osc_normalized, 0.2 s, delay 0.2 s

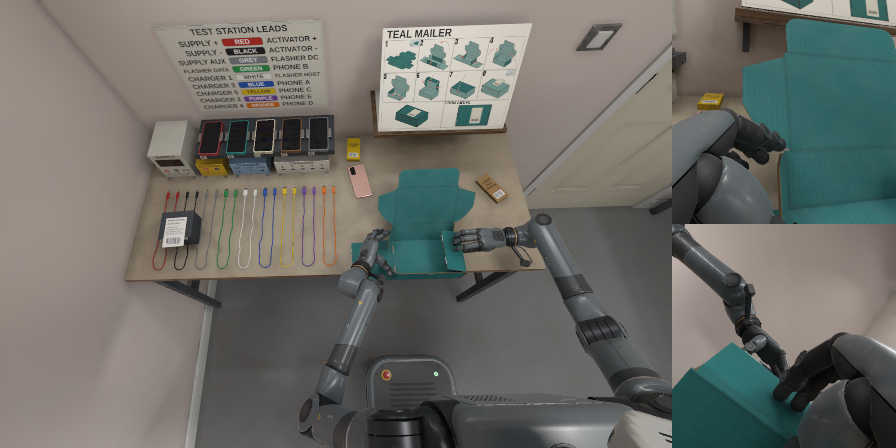R 549 -103 899, 1 71 -71, -2 71 71, 49, tips 17 15 124, 26 78 125, 6 81 125, -15 79 121. L 555 148 894, 22 -69 -68, -97 -10 -22, 96, tips 17 37 106, 29 -109 122, 6 -110 124, -19 -113 119. Base. Camera 191 300 1940, 41 2 -91, -2 -100 -3

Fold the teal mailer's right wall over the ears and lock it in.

[0.000, 0.000, 0.000, 0.000, 0.000, 0.000, 0.01, 0.000, 0.000, 0.000, 0.000, 0.000, 0.000, 0.000, 0.000, 0.000, 0.000, 0.000, 0.000, -0.012, -0.044, -0.008, -0.005, 0.025, -0.032, -1.00, 0.000, 0.000, 0.000, 0.000, 0.000, 0.000, 0.000, 0.000, 0.000, 0.000, 0.000, 0.000, 0.000, 0.000, 0.000]
